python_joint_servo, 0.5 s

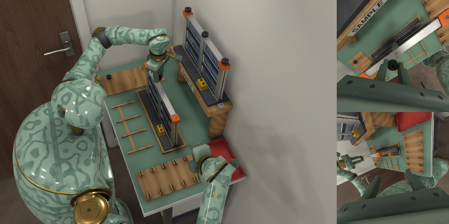R joints 108 59 -73 113 -77 86 -150, 434 -141 325, -3 70 -71, 4 -71 -70, 69. L joints 109 60 -74 110 -134 142 -51, 451 301 262, 0 1 -100, -75 -67 -1, 27. Torso joints 264. Base. Camera 176 -625 1259, 20 58 -79, 95 -32 1
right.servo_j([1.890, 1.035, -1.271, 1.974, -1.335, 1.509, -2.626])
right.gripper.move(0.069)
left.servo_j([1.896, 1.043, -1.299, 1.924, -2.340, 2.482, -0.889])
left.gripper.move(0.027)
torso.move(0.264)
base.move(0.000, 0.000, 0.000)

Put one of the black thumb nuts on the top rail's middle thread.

left.servo_j([1.874, 1.003, -1.282, 1.926, -2.334, 2.468, -0.836])
left.gripper.move(0.000)
